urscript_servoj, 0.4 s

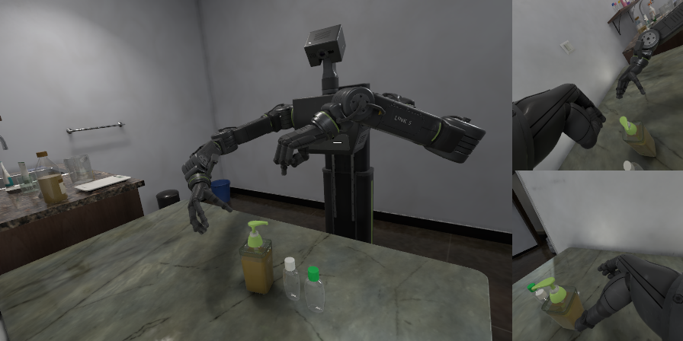R joints 76 29 -82 64 112 -32 23, 680 -44 175, -11 76 -64, 99 14 0, 81, tips 12 -11 103, 18 89 104, 3 90 106, -11 89 102, -24 88 86. L joints 70 45 -52 96 79 -57 5, 609 127 292, 19 -29 -94, -72 60 -33, 0, tips 17 -37 67, 15 -39 104, 5 -37 62, -8 -33 56, -18 -33 50. Torso joints 696. Camera 1068 440 445, -73 -63 -25, -63 77 -11
servoj([1.3253, 0.5148, -1.4383, 1.1087, 1.9634, -0.5565, 0.4052]) # right
rq_move(0) # right
set_thumb([0.012, -0.011, 0.103]) # right
set_index([0.018, 0.089, 0.104]) # right
set_middle([0.003, 0.090, 0.106]) # right
set_ring([-0.011, 0.089, 0.102]) # right
set_little([-0.024, 0.088, 0.086]) # right
servoj([1.2231, 0.7834, -0.9133, 1.6768, 1.3747, -1.0001, 0.0826]) # left
rq_move(255) # left
set_thumb([0.017, -0.037, 0.067]) # left
set_index([0.015, -0.039, 0.104]) # left
set_middle([0.005, -0.037, 0.062]) # left
set_ring([-0.008, -0.033, 0.056]) # left
set_little([-0.018, -0.033, 0.050]) # left
set_torso([0.696])

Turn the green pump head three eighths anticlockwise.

halt
